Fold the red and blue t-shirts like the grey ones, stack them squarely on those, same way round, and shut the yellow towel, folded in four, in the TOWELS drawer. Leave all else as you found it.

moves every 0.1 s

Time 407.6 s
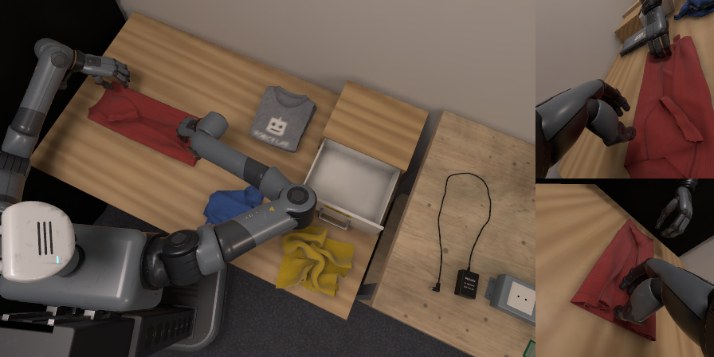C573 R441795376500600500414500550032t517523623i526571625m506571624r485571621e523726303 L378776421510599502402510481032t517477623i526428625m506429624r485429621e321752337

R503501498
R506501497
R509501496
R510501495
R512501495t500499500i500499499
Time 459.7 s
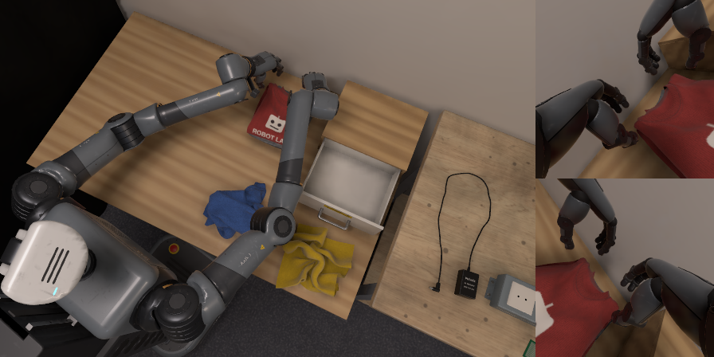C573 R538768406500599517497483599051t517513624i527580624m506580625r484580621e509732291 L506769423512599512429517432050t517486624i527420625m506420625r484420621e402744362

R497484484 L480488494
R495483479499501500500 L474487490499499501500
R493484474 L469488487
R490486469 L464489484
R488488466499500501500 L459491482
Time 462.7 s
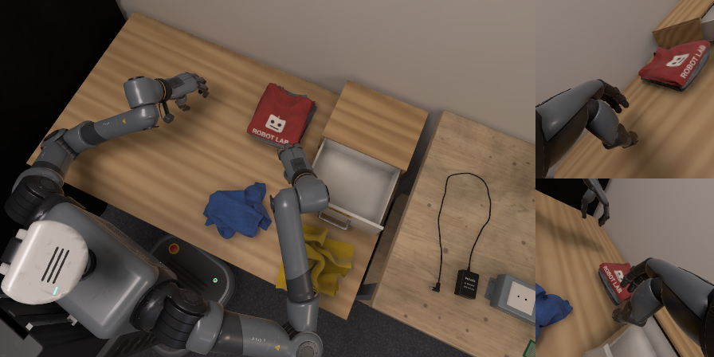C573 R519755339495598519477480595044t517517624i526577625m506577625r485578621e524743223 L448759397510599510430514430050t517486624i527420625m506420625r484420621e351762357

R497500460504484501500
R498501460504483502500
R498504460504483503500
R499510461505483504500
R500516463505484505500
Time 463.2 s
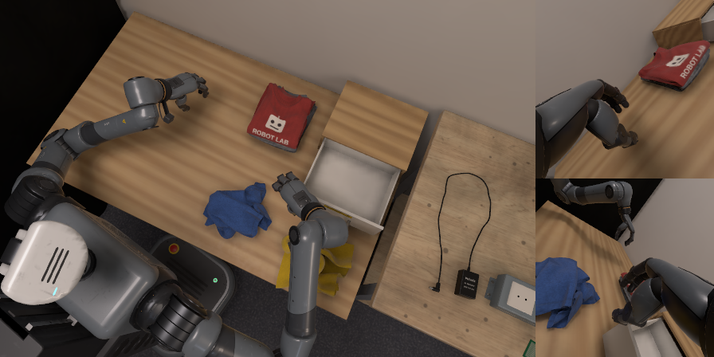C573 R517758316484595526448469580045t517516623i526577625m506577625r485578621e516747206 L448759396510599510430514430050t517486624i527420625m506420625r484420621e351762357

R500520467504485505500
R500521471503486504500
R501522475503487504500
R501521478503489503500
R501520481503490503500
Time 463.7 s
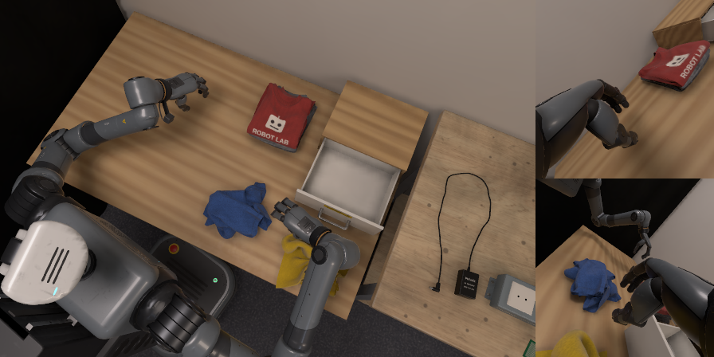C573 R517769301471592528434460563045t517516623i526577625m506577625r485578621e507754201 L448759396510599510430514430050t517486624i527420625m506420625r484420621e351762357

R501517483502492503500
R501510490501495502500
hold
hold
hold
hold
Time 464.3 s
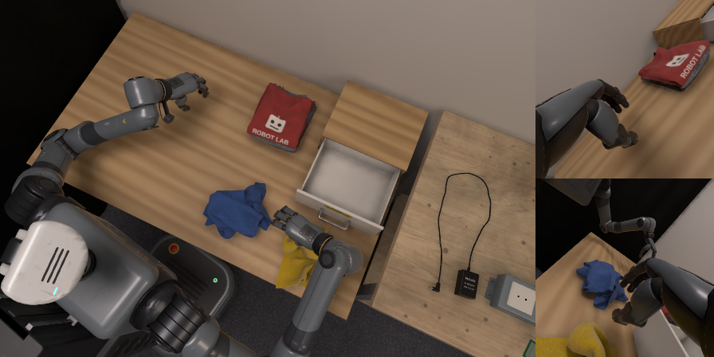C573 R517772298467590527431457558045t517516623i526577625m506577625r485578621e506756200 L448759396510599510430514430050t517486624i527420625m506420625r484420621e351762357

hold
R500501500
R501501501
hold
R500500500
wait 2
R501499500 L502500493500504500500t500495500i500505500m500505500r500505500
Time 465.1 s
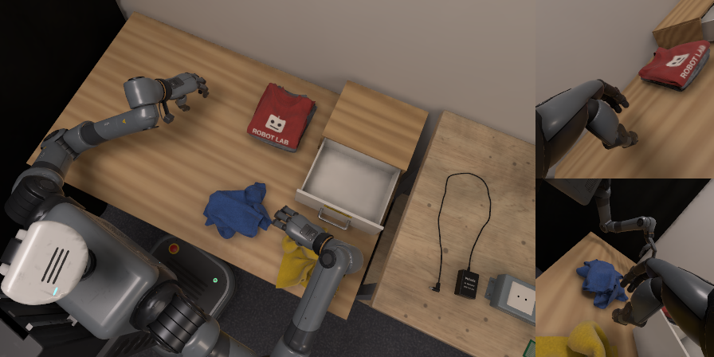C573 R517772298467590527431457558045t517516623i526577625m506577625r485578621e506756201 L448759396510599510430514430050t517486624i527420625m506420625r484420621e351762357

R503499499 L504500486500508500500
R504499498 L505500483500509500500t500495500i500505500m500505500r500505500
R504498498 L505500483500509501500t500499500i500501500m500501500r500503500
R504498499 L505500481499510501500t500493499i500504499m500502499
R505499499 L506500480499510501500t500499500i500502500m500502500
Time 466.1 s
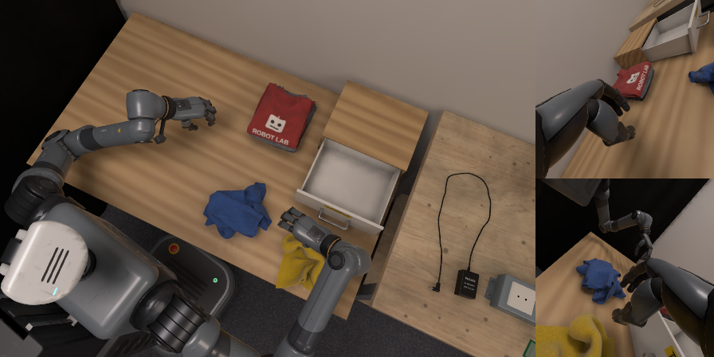C573 R522771297467590527431457558045t517516623i526577625m506577625r485578621e507755202 L455759375510599505408511463032t517477623i526428624m506428625r485426621e351762356

R506498498 L510500471499515500500m500499500
R506498498 L511501470500516501500
R506498498 L512502468500517501500
R506498498 L513502467499517501500
R506497497 L514502466499518501500
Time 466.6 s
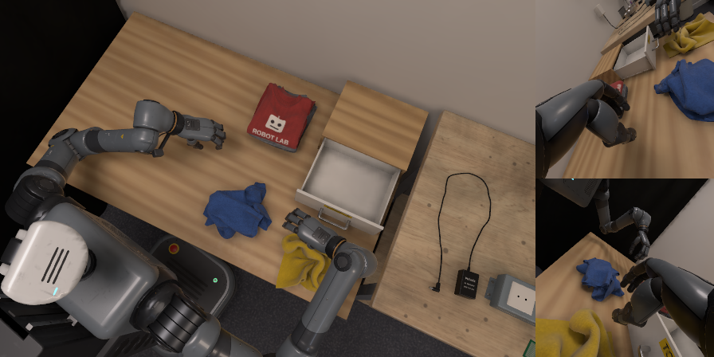C573 R526770295467590527431457558045t517516623i526577625m506577625r485578621e508755202 L462760357510600502401510493036t517479623i526427625m506427625r485426621e357762358

R506498497 L514502465499518501500
R507498497 L514502464499518500500
R506497497 L515503465500518501500
R506497498 L515504465500518501500
R506498498 L515505466500517501500
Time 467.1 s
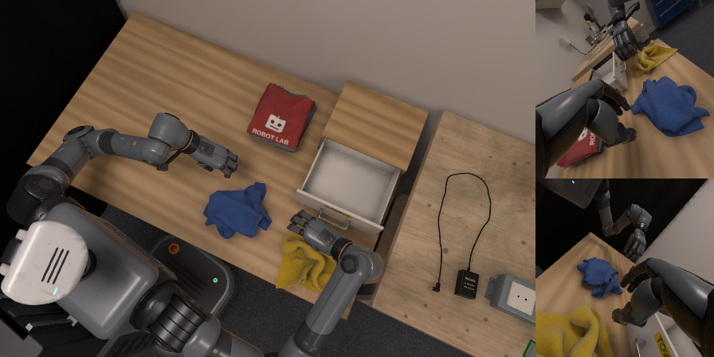C573 R529768294467590527431457558045t517516623i526577625m506577625r485578621e509754203 L470762338507600499404507527036t517479623i526427625m506427625r485426621e368761360

R505498497 L516507466500516501500
R504498497 L516508467501516501500
R505498498 L515508468501516501500
R505498498 L514509470500515501500
R504499498 L514510472500514501500
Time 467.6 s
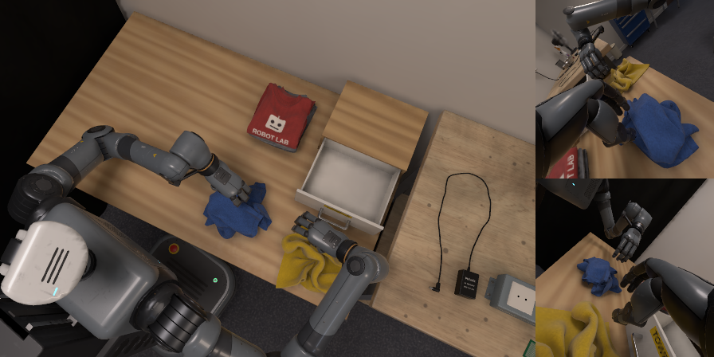C573 R532767293467590527431457558045t517516623i526577625m506577625r485578621e510753204 L479767320504600499417504555036t517479623i526427625m506427625r485426621e382760359

R503499498 L513510473501513501500
R503499498 L513509475501512501500
R503499499 L512508477500511501500
R503499499 L512508478500510500500e519501491
R503499499 L511508479500510500500
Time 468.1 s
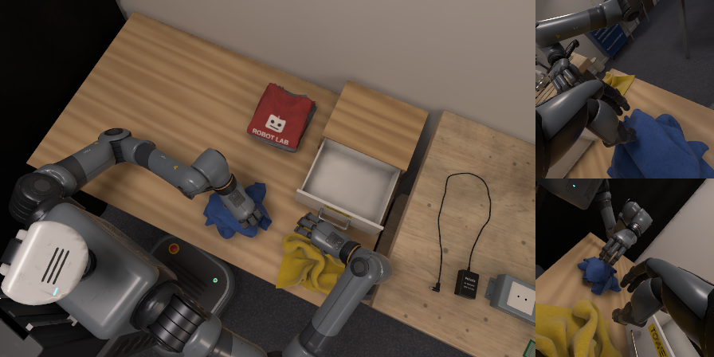C573 R534767292467590527431457558045t517516623i526577625m506577625r485578621e511752204 L486772306501600499431501573036t517479623i526427625m506427625r485426621e394759356

R502498499 L510508480500509501500
R502498499 L510508481501508501500
R502499499 L509507483501508500500
L505504490500505500500
hold
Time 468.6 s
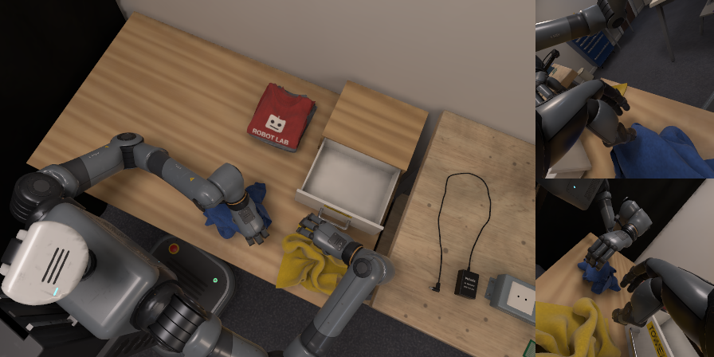C573 R535766291467590527431457558045t517516623i526577625m506577625r485578621e511752204 L491776297500600500442499582036t517479623i526427625m506427625r485426621e403758352

hold
hold
L502506500
L504514500
L504520500
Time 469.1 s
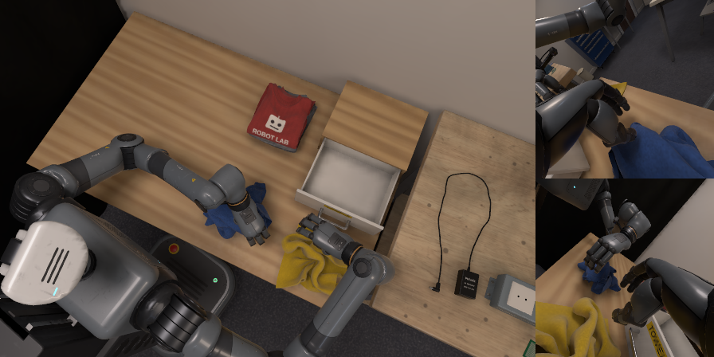C573 R535766291467590527431457558045t517516623i526577625m506577625r485578621e511752204 L492779297500600500442500582036t517479623i526427625m506427625r485426621e402758352

L503523500
L502525500
L501525500
L500521500
L500516500
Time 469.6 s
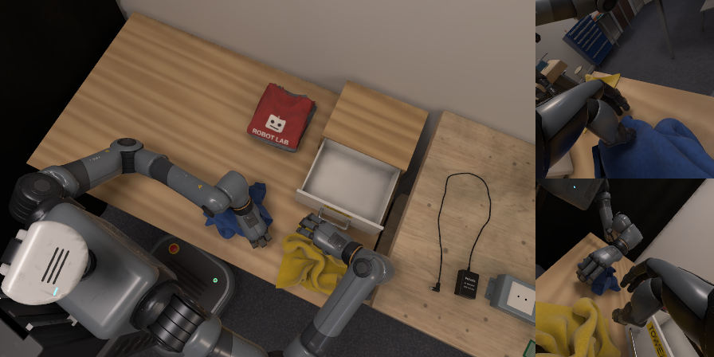C573 R535766291467590527431457558045t517516623i526577625m506577625r485578621e511752204 L493791297500600500443500582036t517479623i526427625m506427625r485426621e400762350

L500509500
hold
hold
hold
Lt500499501i500502500m500502500r500503500
Lt500495501i499505500m500506500r501506500
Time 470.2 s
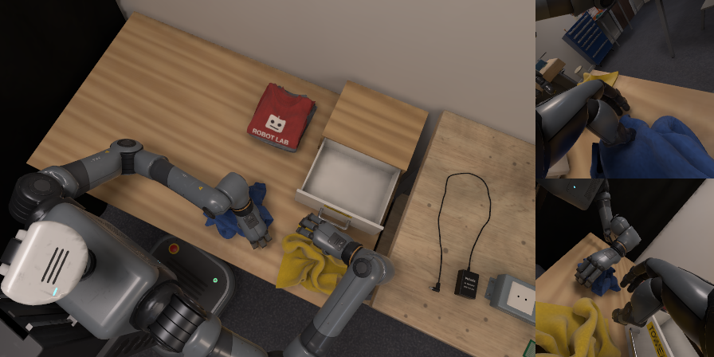C573 R535766291467590527431457558045t517516623i526577625m506577625r485578621e511752204 L493793297500600501442499582035t516479624i526429625m506428625r485428621e400762350

Lt500495500i499505500
Lt500494500i499506500m500506500r501506500
Lt501493500i499506500m500506500r501506500
Li499506500m500506500r501506500
Lt501493500i499506500m500506500r501506499
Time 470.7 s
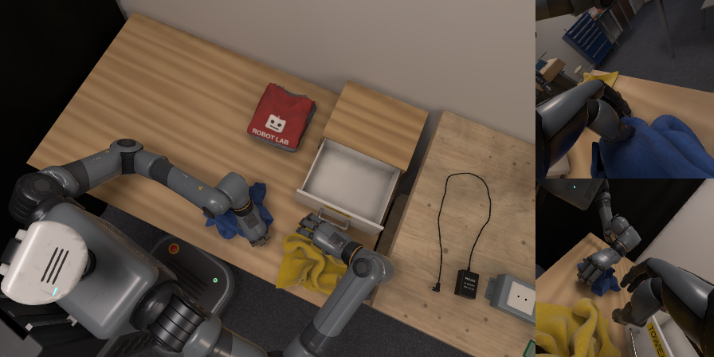C573 R535766291467590527431457558045t517516623i526577625m506577625r485578621e511752204 L493793297500600501442499582020t517474624i525438625m506438625r486437621e400762350

Lt500492499i499506499m500506499r501506499
Lt500491499i499506499m500506499r501506500
Lt500492499i499506500m500506500
Lt501493499m500505500r500505500
Lt501493500i500505500m500505500r500506500
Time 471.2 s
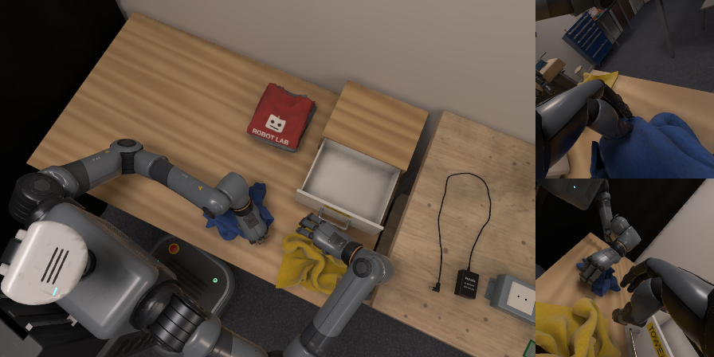C573 R535766291467590527431457558045t517516623i526577625m506577625r485578621e511752204 L493793297500600501442499582005t516467624i524446625m506446625r487446621e400762350

Lt501493500i499506500m500506500r500506500
Lt500498500i499506499m500506500r500505500
Lt501492498i500504499m500502499r500504500
L500503500t502480494i499510497m500505497
Lt504470488i499514494m500508495
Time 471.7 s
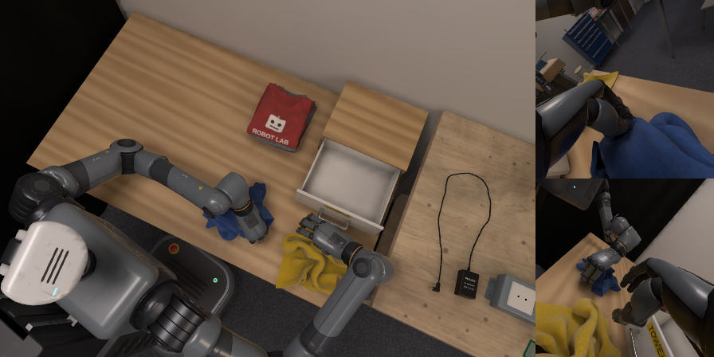C573 R535766291467590527431457558045t517516623i526577625m506577625r485578621e511752204 L493793297500600500442500582000t516464624i524450625m506449625r487452621e400762350

Lt504467485i499517492m500509495
hold
Lt505469486
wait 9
Le500490509
Le503475522
Le506465527
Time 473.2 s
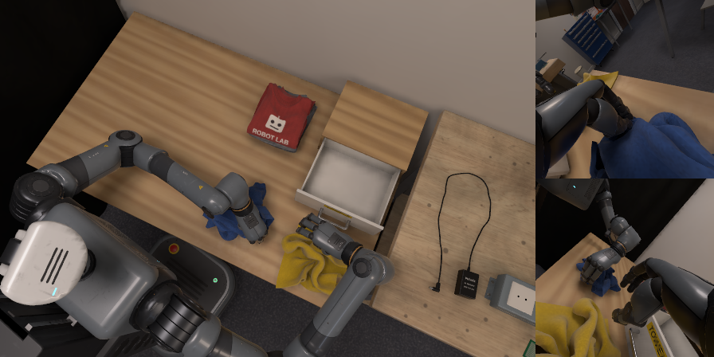C573 R535766291467590527431457558045t517516623i526577625m506577625r485578621e511752204 L493793297500600501443500582000t516463624i524450625m506449625r487452621e400757354

Re501497498 L499503500e507461525
Le507460521
Le508459517
Le510458513
Le511457509
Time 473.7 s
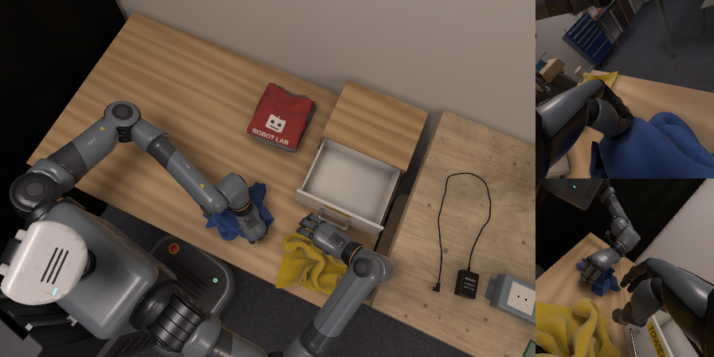C573 R535766291467590527431457558045t517516623i526577625m506577625r485578621e511751204 L493793297500600501443500582000t516463624i524450625m506449625r487453621e405735365

Le512456505
L499503501e513456501
Le514457497
Le515460493
L499498501499499501500e507472495
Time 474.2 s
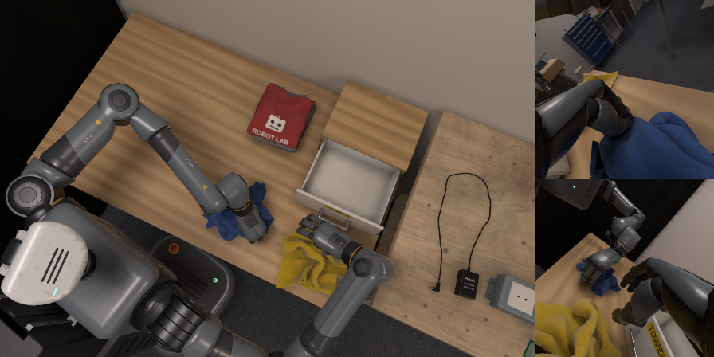C573 R535766291467590527431457558045t517516623i526577625m506577625r485578621e511751204 L493792297500600500443500582000t516463624i524450625m506449625r487453621e413711364

L498490500499498500500e498486501
L496482499498497499500e492491505
L496476500498496498500
L495476500498496498500
R500500499 L495475500498496499500
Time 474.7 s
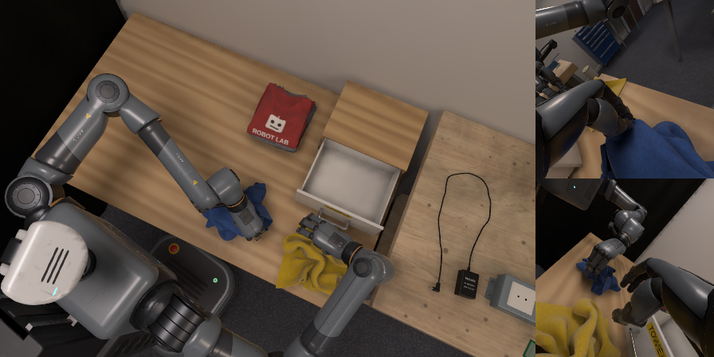C573 R535766291467590527431457558045t517516623i526577625m506577625r485578621e511751204 L491782297503600497437504578000t516462624i524450625m506450625r487452621e409703366

L493474503498494499500
L490474505497492498500
L485475507497491497500
L481475510497491497500
L478476512497491497500
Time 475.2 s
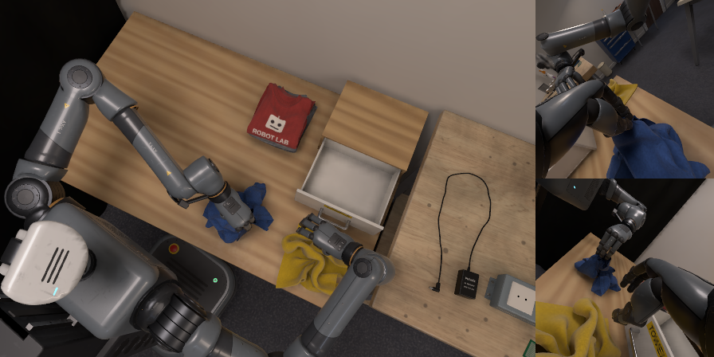C573 R535766291467590527431457558045t517516623i526577625m506577625r485578621e511751204 L483768301509599493427511567000t516462624i524450625m506449625r487452621e396696372

L475479513497491497500
L473482514498492497500e458495508
L473484515498492498500e459491504
L478488513498494498500e467481498
L486493509499495498500e482465490
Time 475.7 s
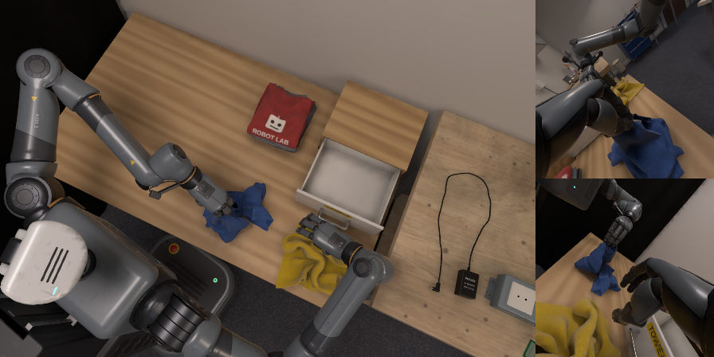C573 R535766291467590527431457558045t517516623i526577625m506577625r485578621e511751204 L470759308516598491419518555000t515462624i524450625m506449625r487452621e374691375

L491495507499496499500e496445479
L490496507499498500500e497449478
L487496508499498500500e490469484
L483495510498496499500e481484490
L483495510498496499500
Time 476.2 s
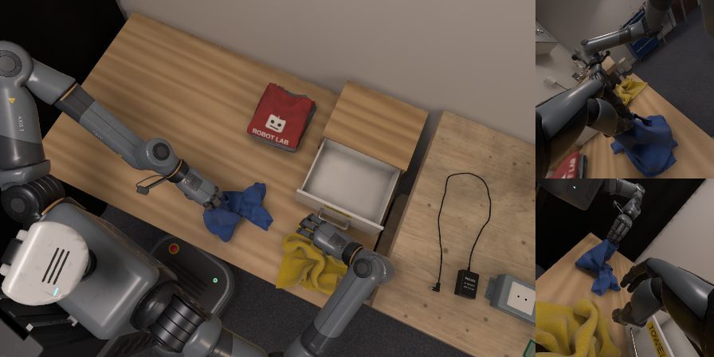C573 R535766291467590527431457558045t517516623i526577625m506577625r485578621e511751204 L463756312518598490416521550000t516462624i524450625m506449625r487452621e367672367

L489499506
hold
hold
L501500500
hold
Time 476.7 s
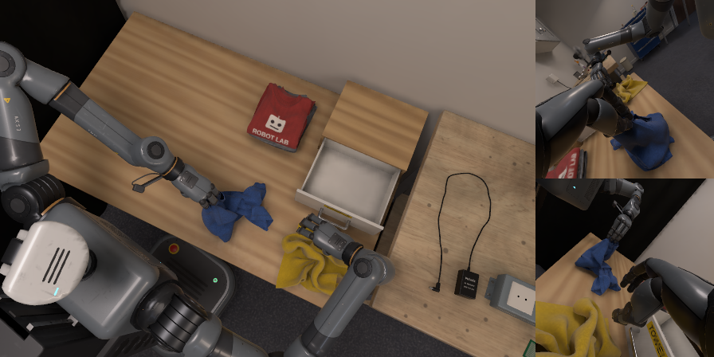C573 R535766291467590527431457558045t517516623i526577625m506577625r485578621e511751204 L462756313518598489415521549000t516462624i524450625m506449625r487453621e364671366

hold
L502494508499498499500
L506489516499496497500
L507486520498496495500
L506484522497496494500
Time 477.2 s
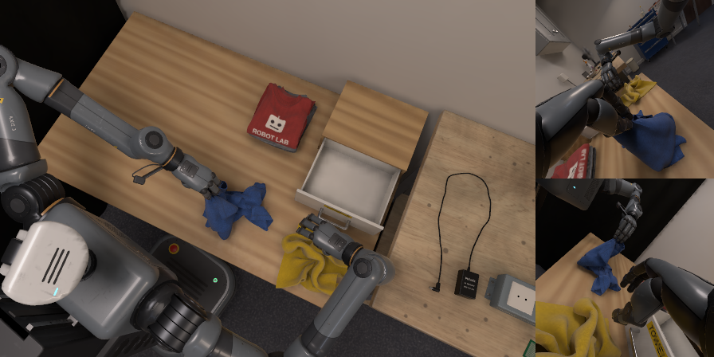C573 R535766291467590527431457558045t517516623i526577625m506577625r485578621e511751204 L464751320524596488414527544000t516462624i524450625m506449625r487453621e359672366

L507482524497495493500
L508480526497494493500
L508478528497493492500
L508475528496492491500
L507473528496492489500
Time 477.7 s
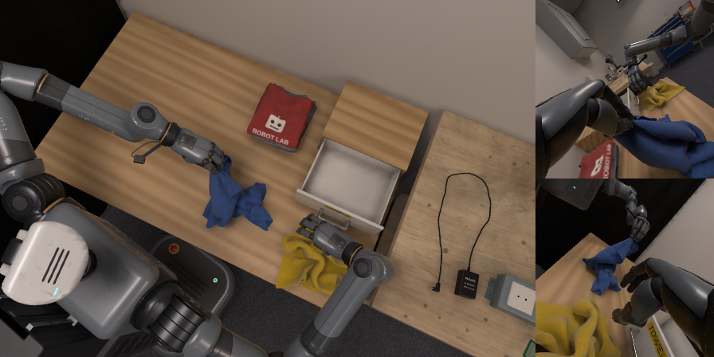C573 R535766291467590527431457558045t517516623i526577625m506577625r485578621e511751204 L469738335540590486415543531000t516462624i524450625m506449625r487453621e348679366

L506473527496492487500
L504474525497491486500
L503475524497491486500
L503476522497492487500
L502477519497493488500
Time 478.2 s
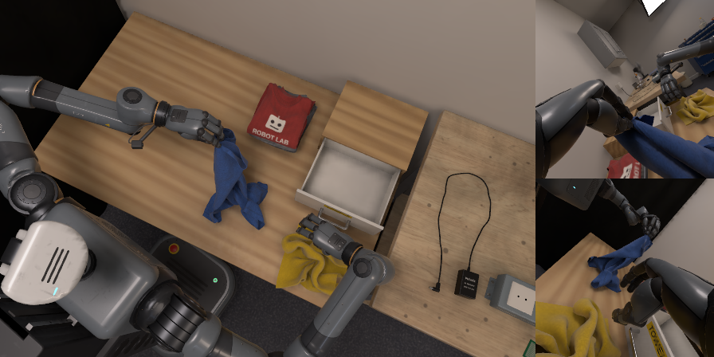C573 R535766291467590527431457558045t517516623i526577625m506577625r485578621e511751204 L471725347561578488423562517000t516462624i524450625m506449625r487453621e336697367

L502479516498493488500
L502481514498494489500
L501483512498495491500
L501485510498495492500
L500490505
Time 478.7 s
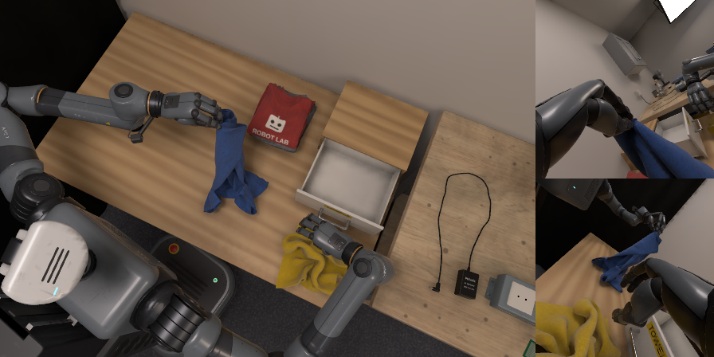C573 R535766291467590527431457558045t517516623i526577625m506577625r485578621e511751204 L472714355576565493435576506000t515462624i524450625m506449625r487453621e333713367

hold
L500499500500500499500
hold
hold
hold
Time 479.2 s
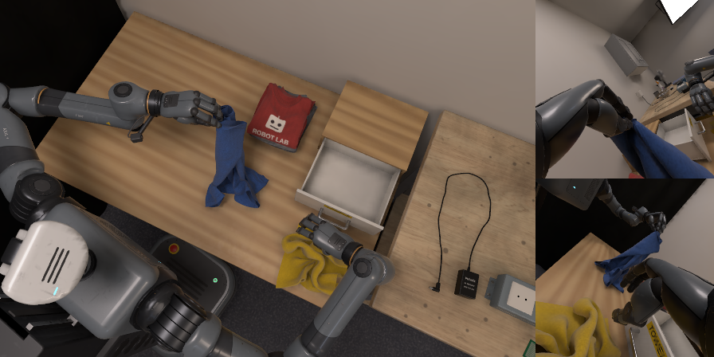C573 R535766291467590527431457558045t517516623i526577625m506577625r485578621e511751204 L472714355576564493436577506000t515462624i524450625m506449625r487453621e333715367

R500498500 L500499499
R500494500e500494500 L500495499e500495500
R500489500e500488500 L500489500e500489500
R500485500e499483500 L500484500e500484500
R499480500e500480500 L500480500e500480500
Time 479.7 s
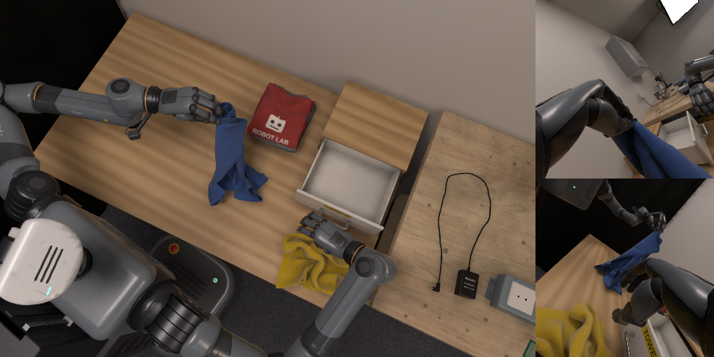C573 R535761291467590527431457558045t517516623i526577625m506577625r485578621e511747204 L472708355576564493436577506000t515462624i524450625m506449625r487453621e333710367

R499476500e501478500 L500475500e500476500
R500475500e501479500 L500474500e500475500
R500477500e500480500 L499477499e500478500
R500480500e500480500 L499480500e500480500
R500480500e500480500 L500480500e500480500
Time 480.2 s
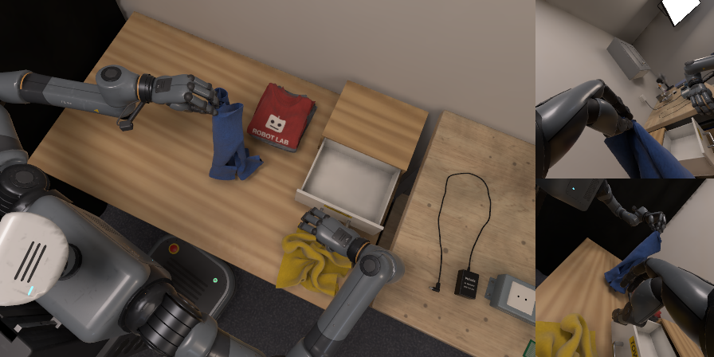C573 R535748291467590527431457558045t517516623i526577625m506577625r485578621e512735204 L472696355576564493436577506000t515462624i524450625m506449625r487453621e333698367

R500479500e500480500 L500479500e500480500
R500480500e500480500 L500480500e500481500
R500480499e500480500 L500480500e500480500
R500481500e500480500 L500480500e500481500
R500480500e500480500 L500480500e500480500
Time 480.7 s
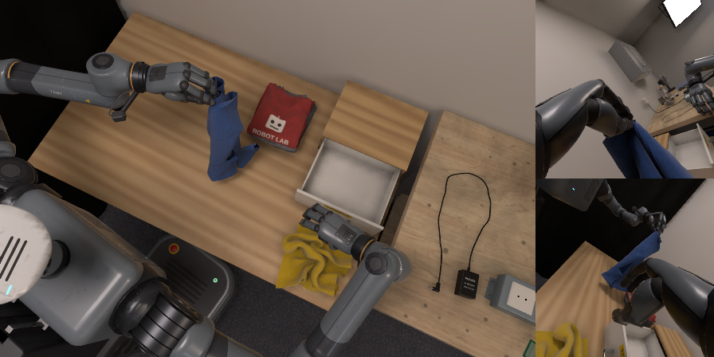C573 R535737291467590527431457558045t517516623i526577625m506577625r485578621e512724204 L472684355576564493436577506000t515462624i524450625m506449625r487453621e333687367

R500481500e500481500 L500481499e500481500
R500480500e500481500 L500480500e500481500
R500481500e499481500 L500481500e500482500
R500480500e499480500 L499480500e500480500
R499480500e500479500 L499479500e500479500
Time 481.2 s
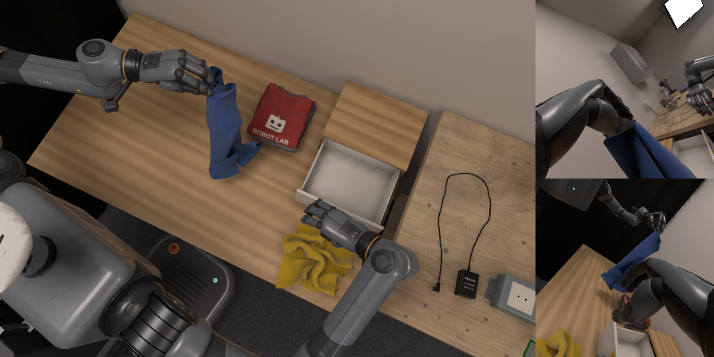C573 R535726291467590527431457558045t517516623i526577625m506577625r485578621e512713204 L472673355576564493436577506000t515462624i524450625m506449625r487453621e333676367

R499479500e500479499 L500478500e500479500
R500479500e500480500 L500479499e500480500
R500480500e500480500 L500480499e500481500
R500482500e499481500 L500483500e500482500
R500486499e498481500 L500486500e500486500
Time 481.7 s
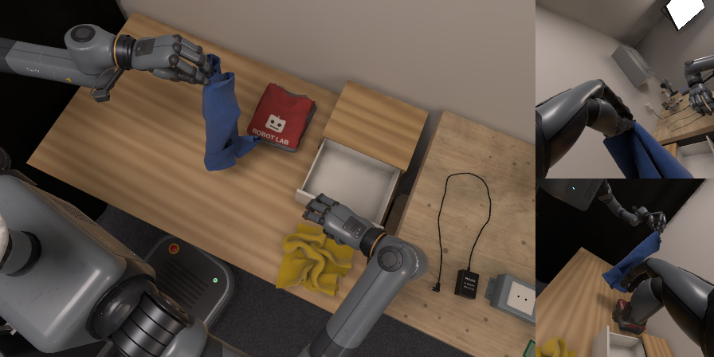C573 R535716291467590527431457558045t517516623i526577625m506577625r485578621e512702204 L472664355576564493436577506000t515462624i524450625m506449625r487453621e333665367

R500491500e499487499 L500491501e500491500
Re500495500
L500499500
hold
hold
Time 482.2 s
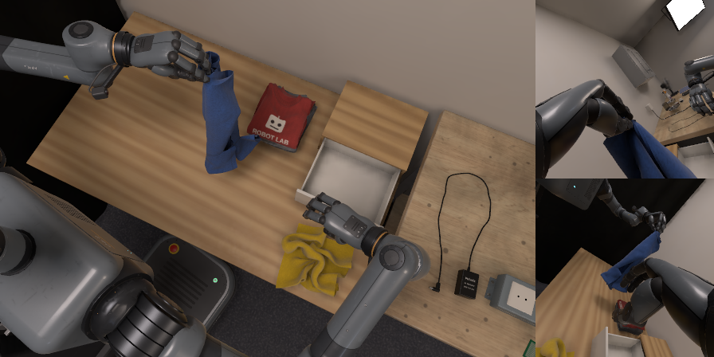C573 R535714291467590527431457558045t517516623i526577625m506577625r485578621e511699204 L473662355576564493436577506000t515462624i524450625m506449625r487453621e333662367

hold
hold
hold
hold
hold
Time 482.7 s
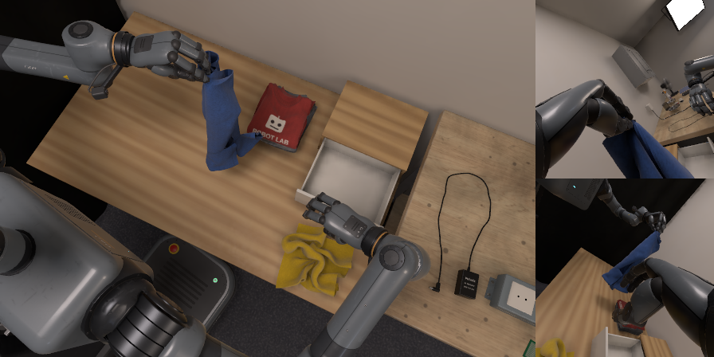C573 R535714291467590527431457558045t517516623i526577625m506577625r485578621e511699204 L473661355576564493436577506000t515462624i524450625m506449625r487453621e333662367

hold
hold
hold
hold
hold
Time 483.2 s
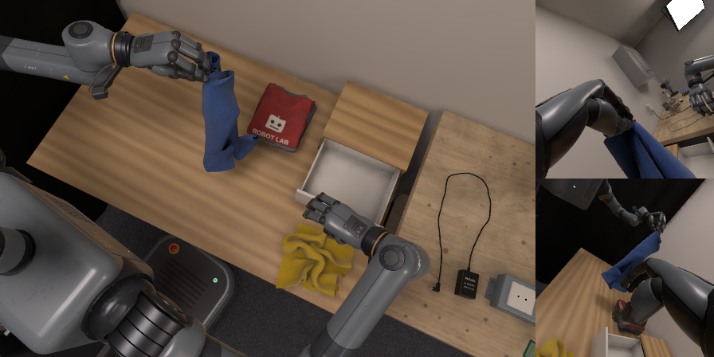C573 R535714291467590527431457558045t517516623i526577625m506577625r485578621e511699204 L473661355576564493436577506000t515462624i524450625m506449625r487453621e333662367

hold
hold
hold
hold
hold
hold
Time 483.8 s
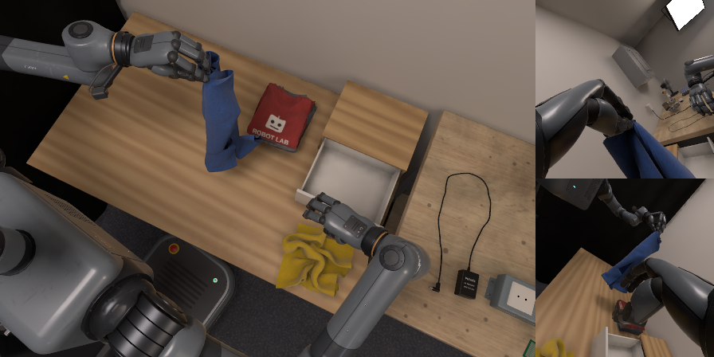C573 R535714291467590527431457558045t517516623i526577625m506577625r485578621e511699204 L473661355576564493436577506000t515462624i524450625m506449625r487453621e333662367

hold
hold
hold
hold
hold
hold
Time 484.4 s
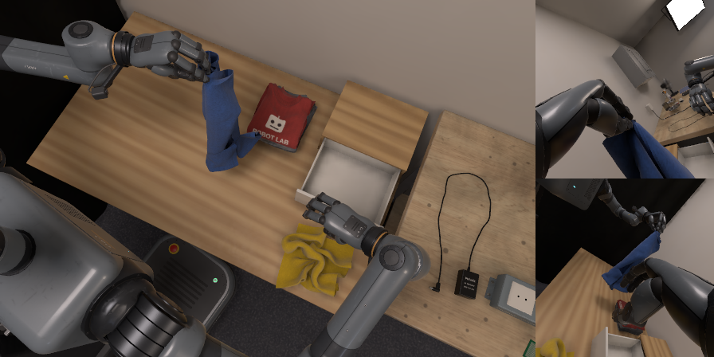C573 R535714291467590527431457558045t517516623i526577625m506577625r485578621e511699204 L473661355576564493436577506000t515462624i524450625m506449625r487453621e333662367

hold
hold
hold
hold
hold
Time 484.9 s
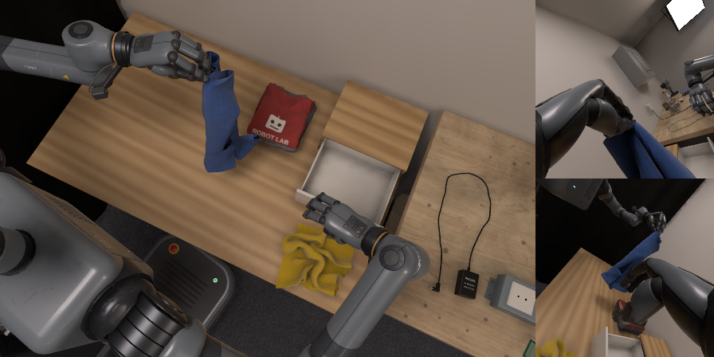C573 R535714291467590527431457558045t517516623i526577625m506577625r485578621e511699204 L473661355576564493436577506000t515462624i524450625m506449625r487453621e333662367

hold
hold
hold
hold
hold
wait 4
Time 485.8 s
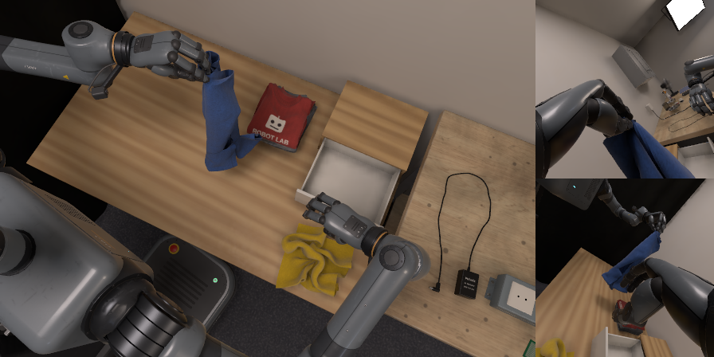C573 R535714291467590527431457558045t517516623i526577625m506577625r485578621e511699204 L473661355576564493436577506000t515462624i524450625m506449625r487453621e333662367

L490503498500499503500
L481506496500499507500
L478507495501499508500
L479508495501499509500
L480510497501499509500
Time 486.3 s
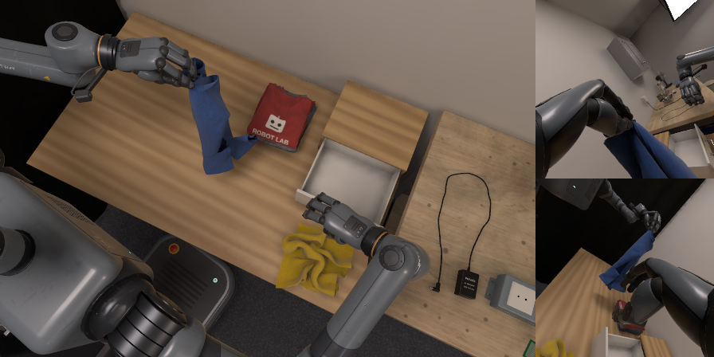C573 R535714291467590527431457558045t517516623i526577625m506577625r485578621e511699204 L464665353568573495427569505000t515462624i524450625m506449625r487453621e325650361

L482511499501499509500
L484512500500499508500
L486510501500499507500
L487512502500499507500
L486518503500499507500
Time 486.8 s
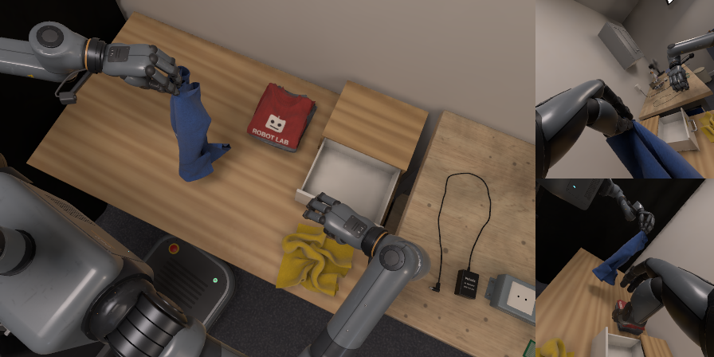C573 R535714291467590527431457558045t517516623i526577625m506577625r485578621e511699204 L455671353558581497419558504000t515462624i524450625m506449625r487453621e320637353

L485525504500499508500
L484530505500499508500
L484533506501499508500
L484535507500498509500
L483535509500498508500
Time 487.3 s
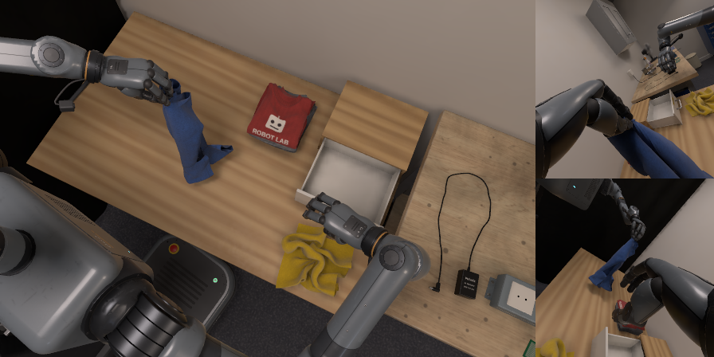C573 R535714291467590527431457558045t517516623i526577625m506577625r485578621e511699204 L446688356545589499411545501000t515462624i524450625m506449625r487453621e318638350

L483534513500497507500
L485533517500496505500
L486534523500495505500
L488534529500495505500
R500500500 L489534534500495505500
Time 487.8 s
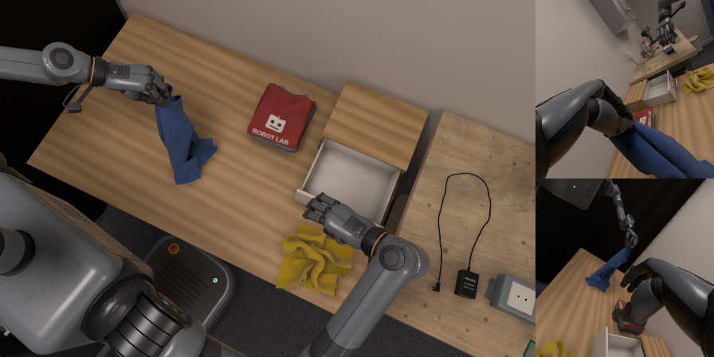C573 R535714291467590527431457558045t517516623i526577625m506577625r485578621e511699204 L438707367536593502407536494000t515462624i524450625m506449625r487453621e317640351

L490535536500495505500
L491535538500495505500
L490536539500494505500
L490535537500494505500
L489535534500494504500
